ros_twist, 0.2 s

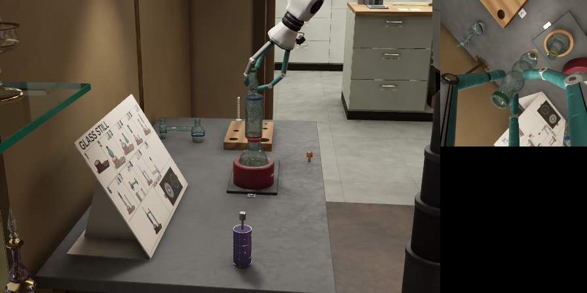R 483 -339 259, 50 -16 -85, -16 95 -27, 32, tips 0 -22 199, 19 11 199, -20 13 199. Base. Camera 510 1367 648, 4 -94 -33, -100 -4 -1

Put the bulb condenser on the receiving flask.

twist: {linear: {x: -0.033, y: 0.072, z: -0.029}, angular: {x: 0.00, y: -0.01, z: 0.14}}
gripper: {position: 0.018}
thumb: {thumb_x: 0.000, thumb_y: 0.000, thumb_z: 0.000}
index: {index_x: 0.000, index_y: 0.000, index_z: 0.000}
middle: {middle_x: 0.000, middle_y: 0.000, middle_z: 0.000}
cmd_vel: {linear: {x: 0.000, y: 0.000}, angular: {z: 0.00}}
